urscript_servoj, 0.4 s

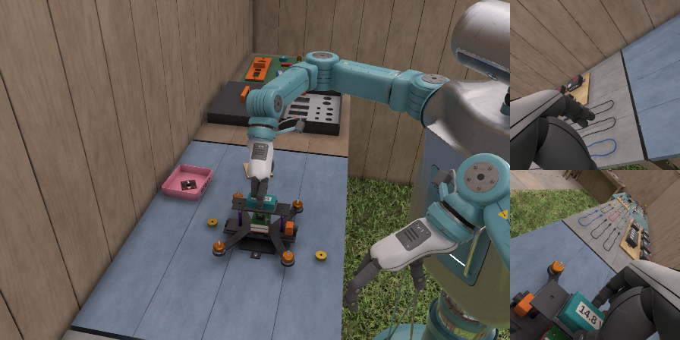R joints 99 59 -87 106 102 -56 -21, 515 -201 132, 0 0 -100, 44 90 0, 17, tips 15 25 124, 15 69 125, 7 44 63. L joints 92 50 -55 140 69 -108 78, 425 187 227, 0 0 -100, -100 0 0, 96, tips 15 12 123, 21 -106 124, 4 -106 125. Torso joints 229. Base. Camera 737 564 744, -22 -80 -55, -97 25 1
servoj([1.7258, 1.0329, -1.5144, 1.8458, 1.7742, -0.9789, -0.3693]) # right
rq_move(210) # right
set_thumb([0.015, 0.025, 0.124]) # right
set_index([0.015, 0.069, 0.125]) # right
set_middle([0.007, 0.044, 0.063]) # right
servoj([1.6112, 0.8781, -0.9635, 2.4484, 1.2059, -1.8928, 1.3576]) # left
rq_move(0) # left
set_thumb([0.015, 0.012, 0.123]) # left
set_index([0.021, -0.106, 0.124]) # left
set_middle([0.004, -0.106, 0.125]) # left
set_torso([0.229])
set_base([0.000, 0.000, 0.0000])

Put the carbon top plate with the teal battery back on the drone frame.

servoj([1.7223, 1.0307, -1.5154, 1.8417, 1.7728, -0.9779, -0.3725]) # right
rq_move(250) # right
set_thumb([0.016, 0.040, 0.121]) # right
set_index([0.017, 0.055, 0.121]) # right
set_base([0.000, 0.000, -0.0001])
